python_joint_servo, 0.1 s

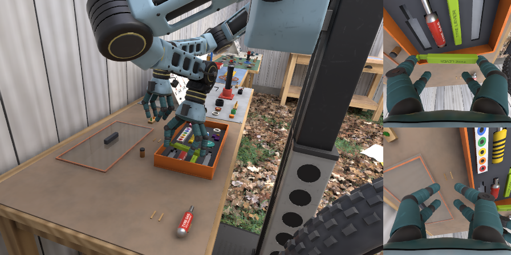R joints 49 19 -81 95 -129 79 89, 393 12 100, 3 13 -99, -96 27 0, 25, tips 18 -20 131, 19 21 131, -19 21 131, -19 -21 131. L joints 64 28 -119 123 -131 93 -83, 239 147 83, 7 35 -93, -98 19 0, 105, tips 19 60 131, 19 -62 131, -19 -41 133, -19 39 133. Torso joints 802. Base. Camera 36 707 422, 28 -86 -42, -94 -34 8
right.servo_j([0.850, 0.338, -1.415, 1.651, -2.247, 1.384, 1.550])
right.gripper.move(0.025)
right.move_thumb(0.018, -0.020, 0.131)
right.move_index(0.019, 0.021, 0.131)
right.move_middle(-0.019, 0.021, 0.131)
right.move_ring(-0.019, -0.021, 0.131)
left.servo_j([1.120, 0.491, -2.085, 2.146, -2.294, 1.618, -1.442])
left.gripper.move(0.105)
left.move_thumb(0.019, 0.060, 0.131)
left.move_index(0.019, -0.062, 0.131)
left.move_middle(-0.019, -0.041, 0.133)
left.move_ring(-0.019, 0.039, 0.133)
torso.move(0.802)
base.move(0.000, 0.000, 0.000)

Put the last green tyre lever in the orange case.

right.gripper.move(0.024)
right.move_index(0.019, 0.020, 0.131)
left.servo_j([1.168, 0.324, -2.244, 2.210, -2.438, 1.614, -1.691])
left.gripper.move(0.090)
left.move_thumb(0.019, 0.054, 0.133)
left.move_index(0.019, -0.050, 0.134)
left.move_middle(-0.019, -0.046, 0.133)
left.move_ring(-0.019, 0.044, 0.133)
